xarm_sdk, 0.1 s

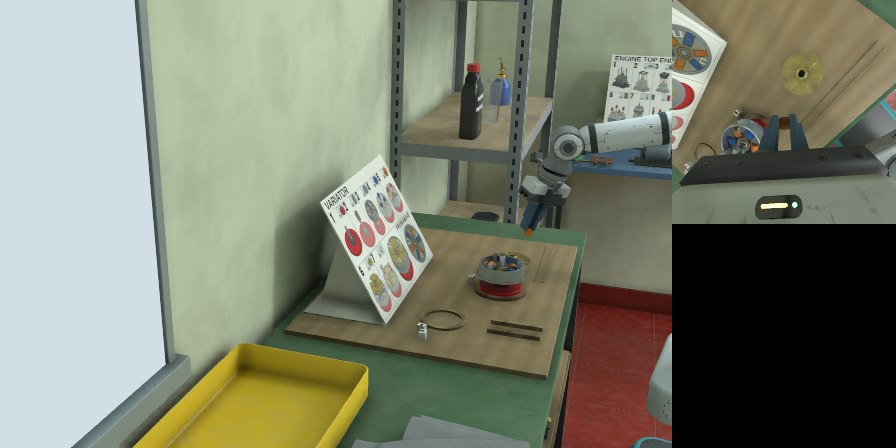R 499 136 138, 32 5 -95, -58 -78 -23, 14. Base. Camera -25 1949 799, 48 -81 -34, -86 -51 0
arm.set_servo_cartesian([498.8, 135.7, 137.9, -166.3, -12.8, -39.4])
arm.set_gripper_position(109)
base.move(0.0, 0.0, 0.0)

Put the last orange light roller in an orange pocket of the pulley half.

arm.set_servo_cartesian([501.3, 171.4, 146.1, -167.9, -8.3, -47.6])
arm.set_gripper_position(82)
